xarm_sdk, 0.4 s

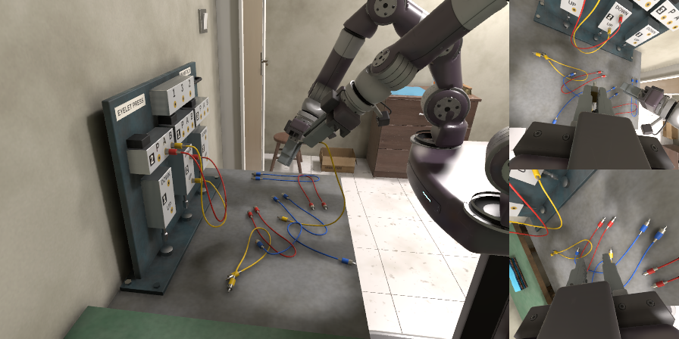R 476 -171 183, 42 35 -83, -23 -85 -48, 29. L 410 33 331, 63 -27 -73, -1 -94 34, 12. Base. Camera 430 777 592, 13 -90 -42, -99 -14 0
right.set_servo_cartesian([475.6, -171.4, 182.6, -150.3, -16.1, -24.4])
right.set_gripper_position(262)
left.set_servo_cartesian([409.8, 33.2, 330.9, 155.0, -36.3, 14.7])
left.set_gripper_position(110)
base.move(0.0, 0.0, 0.0)

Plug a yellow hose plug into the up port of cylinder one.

right.set_servo_cartesian([423.6, -117.2, 158.0, -172.3, -17.9, -23.6])
left.set_servo_cartesian([433.7, 81.8, 270.6, 146.5, -34.4, 20.3])
left.set_gripper_position(4)
base.move(0.1, 0.0, 0.0)
